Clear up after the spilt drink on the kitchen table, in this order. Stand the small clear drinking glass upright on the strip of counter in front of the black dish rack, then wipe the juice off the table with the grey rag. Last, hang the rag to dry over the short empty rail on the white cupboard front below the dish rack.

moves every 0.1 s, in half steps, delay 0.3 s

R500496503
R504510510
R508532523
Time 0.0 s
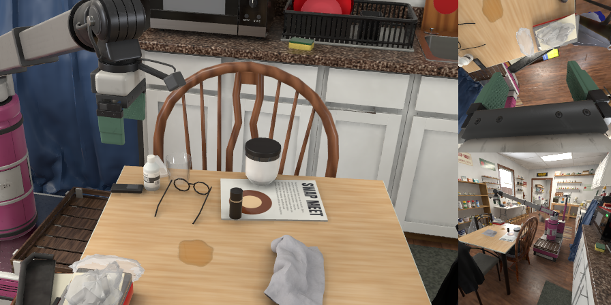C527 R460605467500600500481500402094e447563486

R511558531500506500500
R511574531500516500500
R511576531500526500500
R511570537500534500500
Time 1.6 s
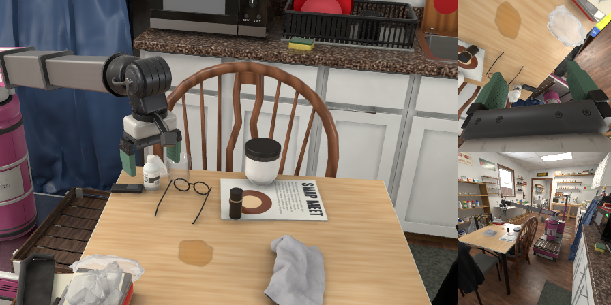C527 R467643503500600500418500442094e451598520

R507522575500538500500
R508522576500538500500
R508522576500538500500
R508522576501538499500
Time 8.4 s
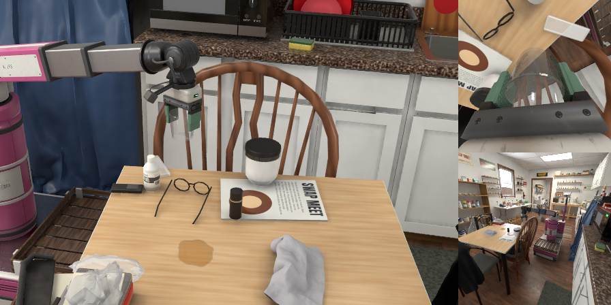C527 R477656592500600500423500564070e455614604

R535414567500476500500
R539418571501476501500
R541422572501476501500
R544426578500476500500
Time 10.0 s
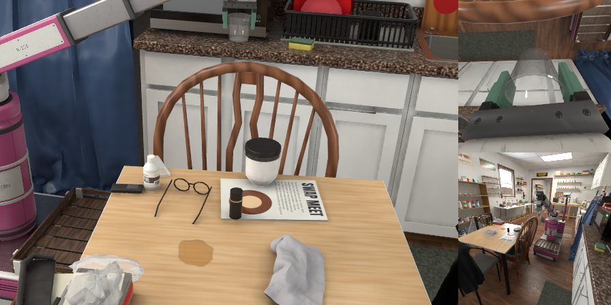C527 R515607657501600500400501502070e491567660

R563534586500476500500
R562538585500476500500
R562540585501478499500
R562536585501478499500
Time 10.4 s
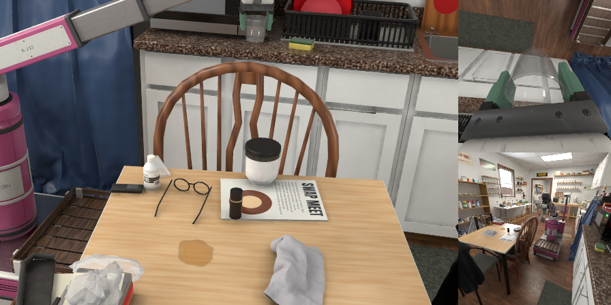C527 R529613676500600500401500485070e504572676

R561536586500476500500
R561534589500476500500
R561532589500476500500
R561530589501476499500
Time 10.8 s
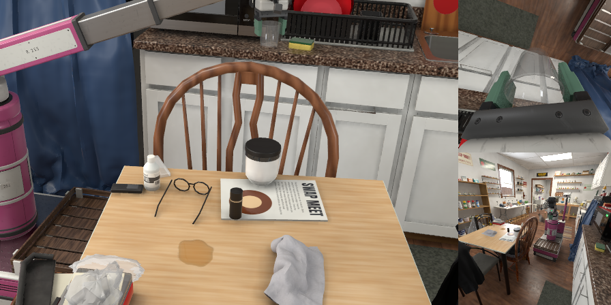C527 R542622693500600500405500469070e516579692

R561528589501476499500
R561526589500476500500
R561524592500476500500
R559522591500478500500
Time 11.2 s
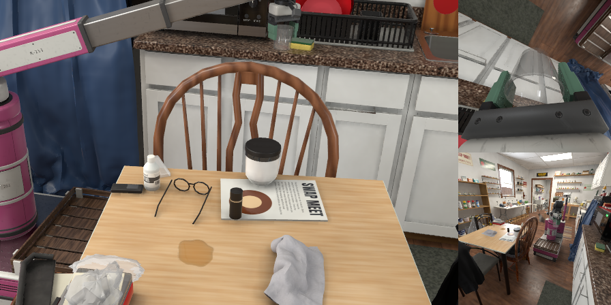C527 R554629712500600500412500453070e529586709

R559520593500478500500
R561520592500476500500
R559520593501476499500
R559518591501476499500
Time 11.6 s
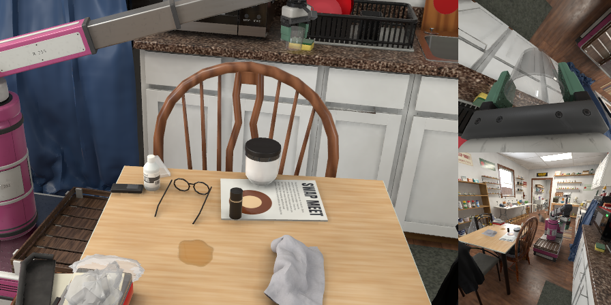C527 R567635731500600499421500439070e541591727

R559516593501476501500
R561516592500476500500
R559516593500476500500
R558516592500478500500
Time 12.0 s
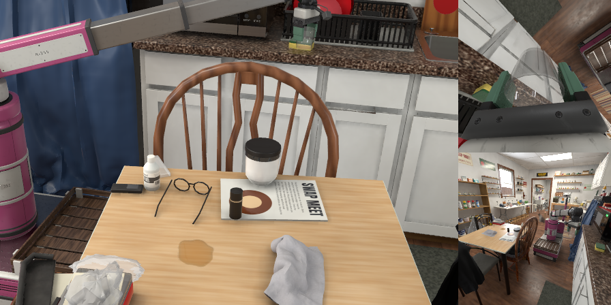C527 R579640751500600500433500426070e553595744

R558516595500478500500
R558516592501482499500
R556518588501486499500
R548518576
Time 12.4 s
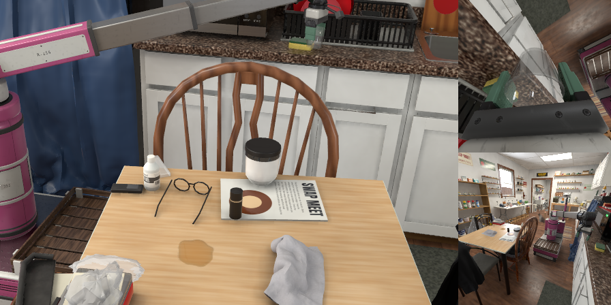C527 R592644771500600499446499416070e566598763

R539516562500496500500
R532516552
R530516547
R525516540
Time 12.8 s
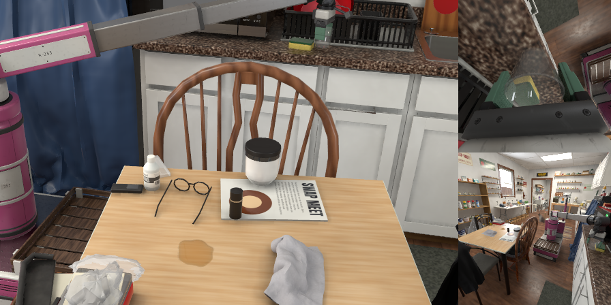C527 R603649788500600499453500412070e578602780

R521512533
R513506521
hold
hold
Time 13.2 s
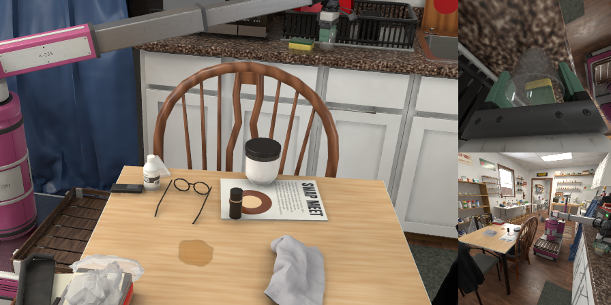C527 R608653798500600499454499411070e584606790

hold
hold
R500496497
R499496496
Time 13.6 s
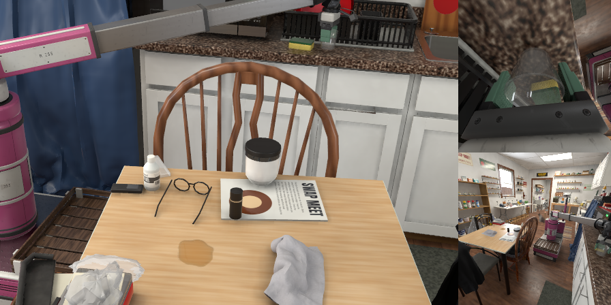C527 R610654800500600500454500411070e586607792

hold
hold
hold
hold
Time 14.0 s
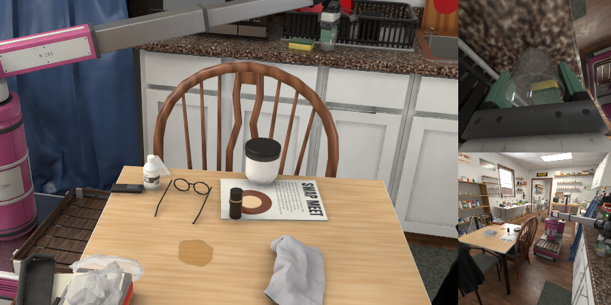C527 R609654800500600500454500411070e586607792

R500502497
R500506497
R501508499
R500506500
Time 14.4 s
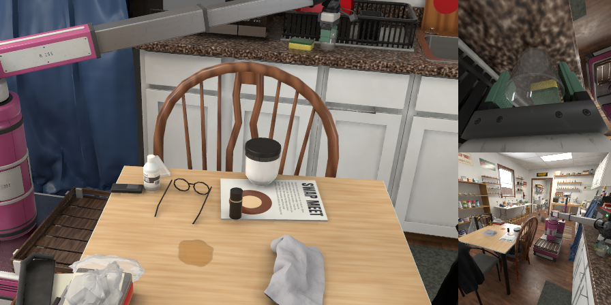C527 R609654800500600500454500411070e586607792

R499506499
R500506497
R500506497
R501506499
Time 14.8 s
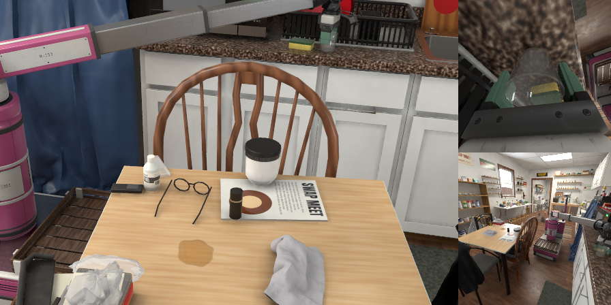C527 R610656800500600500454500411070e586609792

R499496499
hold
hold
hold
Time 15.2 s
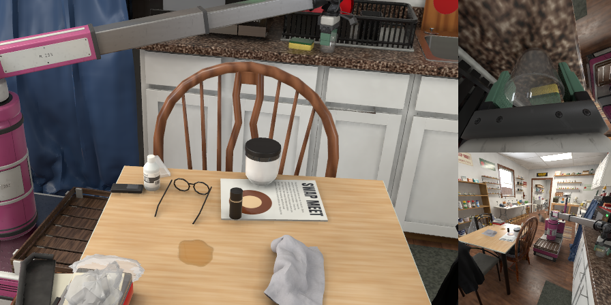C527 R610657799500600500454500411070e586610792

hold
hold
R500496497500500500524
hold
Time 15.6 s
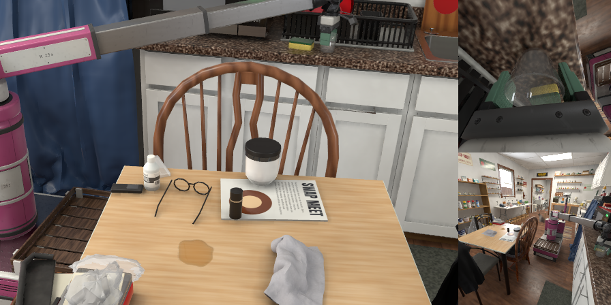C527 R610657800500600500454500411070e586610792

hold
hold
R500498500
hold
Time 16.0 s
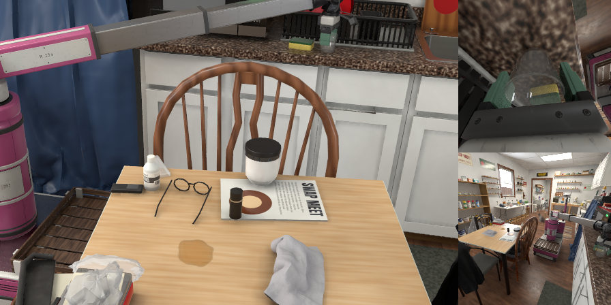C527 R610657799500600500454500411089e586610792

hold
hold
hold
hold
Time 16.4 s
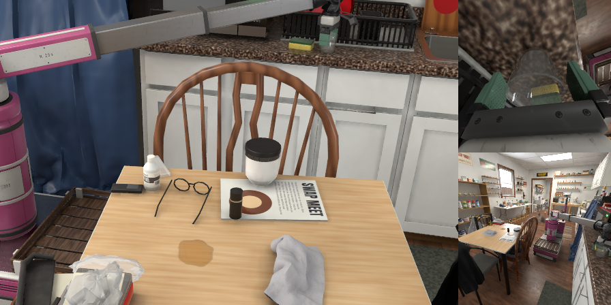C527 R610657800500600499454500411094e586610792

R500482497
R500456497
R499434490
R496424476501502501500
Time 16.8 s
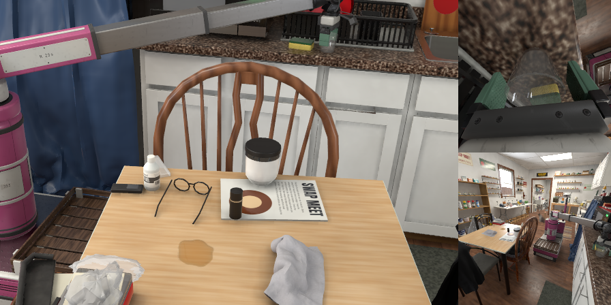C527 R610657800500600499454500411094e586610792

R493430445501506501500
R489448412500512500500
R487470391500518500500
R486480384500524500500
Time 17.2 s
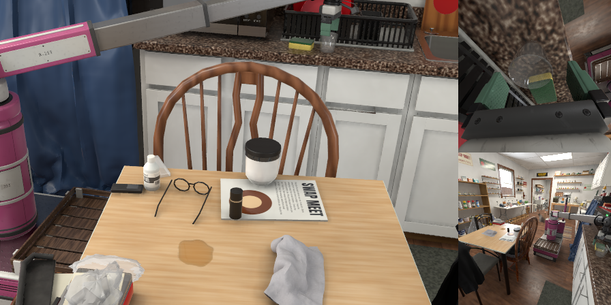C527 R609644796500600500453500412094e586600790

R487486383500530500500
R486490381500532500500
R485492383500532500500
R485492383500532500500
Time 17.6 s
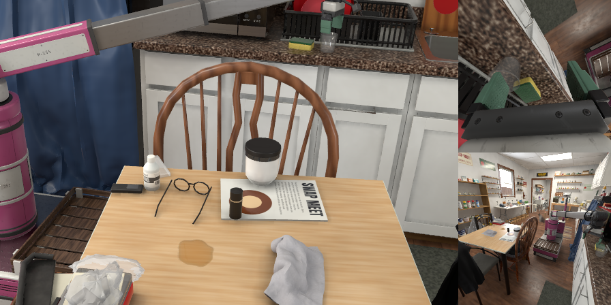C527 R607638775500600500441500419094e583593772

R487494383500532500496
R487494383500532500500
R487494383500532500493
R486494384500532500500
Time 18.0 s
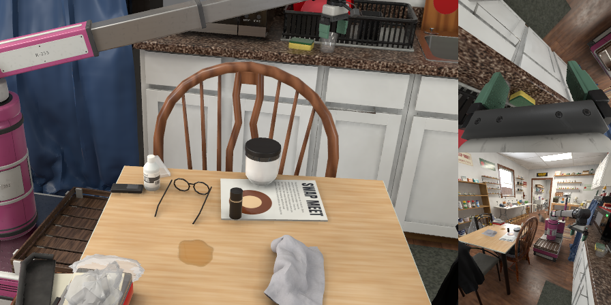C527 R604637751500600500424500435094e580592749

R486496384500532500497
R486496381500532500500
R487496383500530500500
R487494383497530500500
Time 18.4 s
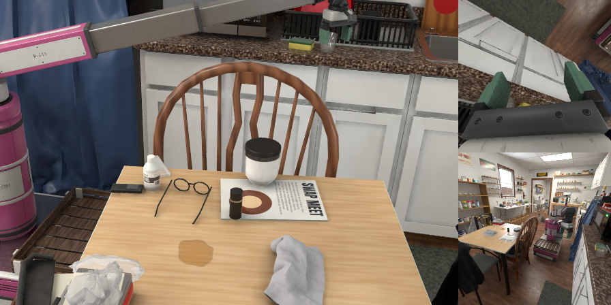C527 R601636727500600501411500454084e577591727

R486494384497532500495
R486494384500532500500
R487494383500532500497
R486494384500532500500
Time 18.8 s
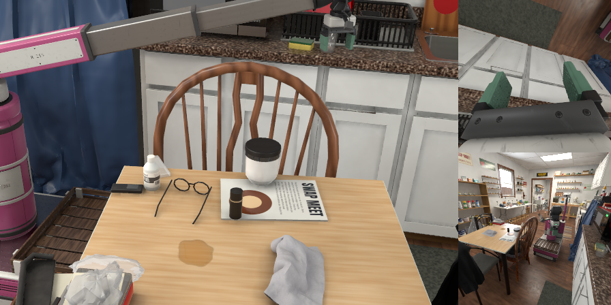C527 R598636703500600500403500475079e574591705

R486494384500532500500
R486494384500532500500
R487494385500532500495
R486496384500532500500
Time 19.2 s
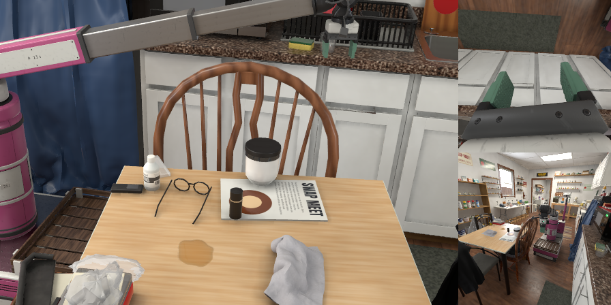C527 R595635679500600500400500498076e572591683

R485496383500530500497
R485496385500530500500
R483498384500532500500
R483502384500532500500
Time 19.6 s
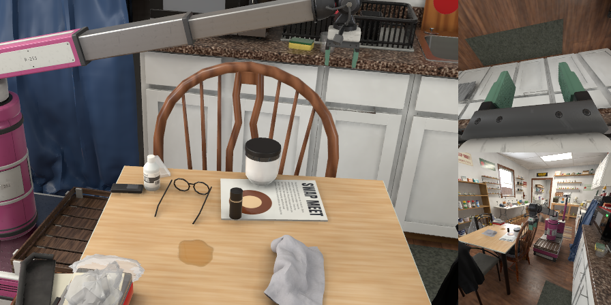C527 R593634655500600500402500521068e569590661

R483504384499532501495
R482506385499532501500
R480508387499532499497
R478512387499532499500
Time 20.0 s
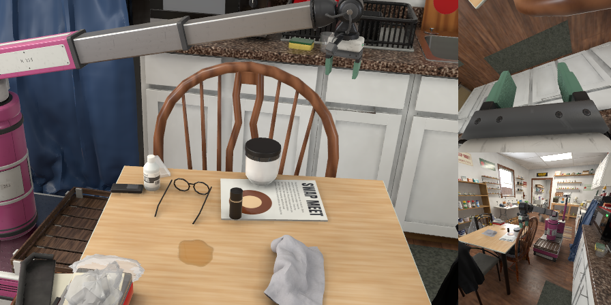C527 R589635631500600501410500543063e566590639

R475514387500532500500
R475518390500530500500
R475522390500530500495
R472526390500532500500
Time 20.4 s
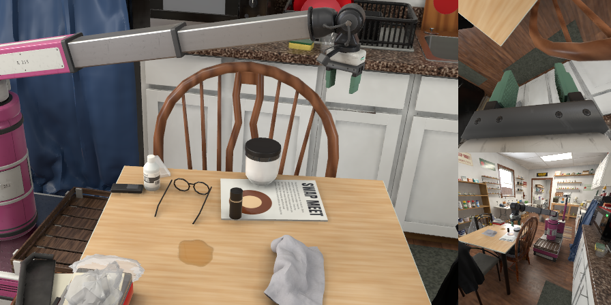C527 R585637607500600500422500563060e562592617

R471530391500532500500
R469532392499532501500
R469532395499532501500
R468534397500532500500
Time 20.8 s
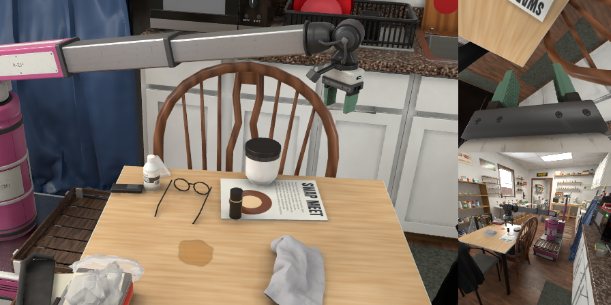C527 R579642584501600500438500579055e557596596

R466540398500532500497
R465542400500532500500
R465542400500532500500
R465542400500530500500
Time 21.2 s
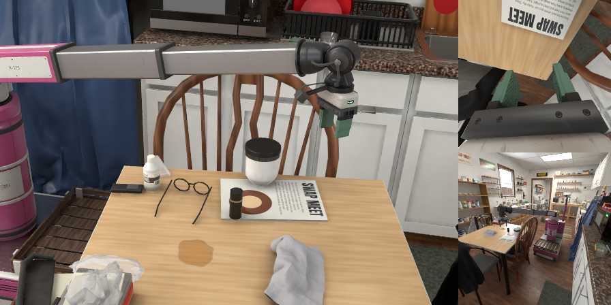C527 R573650562500600500458500591055e551603576

R465546400499530501500
R465548402499532501500
R465550405499532499500
R463550404499532499500
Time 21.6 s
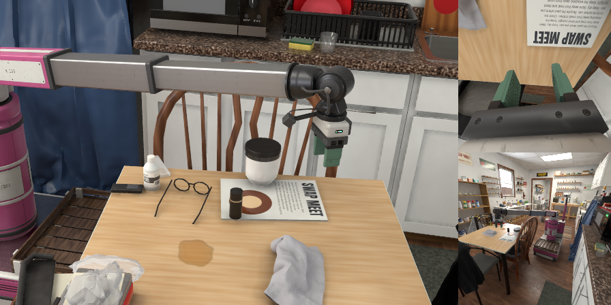C527 R565659541500600501479500598052e545611556

R462554405500530500500
R463556407500530500500
R466558412500524500500
R466562418500514500500
